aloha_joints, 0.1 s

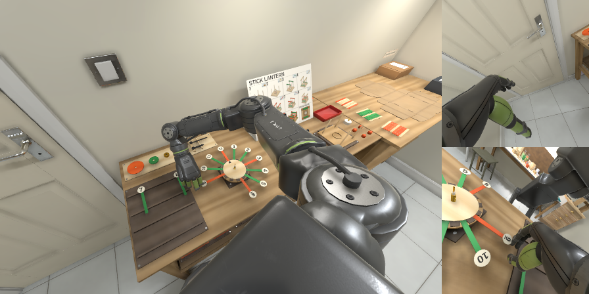R joints 74 35 -99 76 114 -93 -129, 398 -192 27, -5 2 -100, -97 22 6, 18, tips 15 30 124, 22 64 125, 6 63 125, -10 40 66, -22 39 60. L joints -24 73 69 114 86 -100 8, 325 495 343, 0 0 -100, -100 0 0, 96, tips 15 12 123, 21 -106 124, 4 -106 125, -13 -107 122, -28 -104 102. Torso joints 446. Base. Head -41 48. Camera 82 -47 607, 50 -44 -74, -66 -75 0
[-0.422, 1.280, 1.211, 1.987, 1.494, -1.741, 0.144, 1.00, 0.015, 0.012, 0.123, 0.021, -0.106, 0.124, 0.004, -0.106, 0.125, -0.013, -0.107, 0.122, -0.028, -0.104, 0.102, 1.295, 0.603, -1.727, 1.324, 1.993, -1.632, -2.243, 0.19, 0.015, 0.030, 0.124, 0.022, 0.064, 0.125, 0.006, 0.063, 0.125, -0.010, 0.040, 0.066, -0.022, 0.039, 0.060, 0.446, 0.000, 0.000, 0.000, -0.717, 0.837]

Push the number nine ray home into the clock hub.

[-0.422, 1.281, 1.211, 1.990, 1.494, -1.742, 0.147, 1.00, 0.015, 0.012, 0.123, 0.021, -0.106, 0.124, 0.004, -0.106, 0.125, -0.013, -0.107, 0.122, -0.028, -0.104, 0.102, 1.293, 0.632, -1.729, 1.336, 1.983, -1.642, -2.258, 0.20, 0.015, 0.030, 0.124, 0.025, 0.065, 0.126, 0.006, 0.063, 0.125, -0.010, 0.040, 0.066, -0.021, 0.039, 0.060, 0.446, 0.000, 0.000, -0.001, -0.716, 0.837]
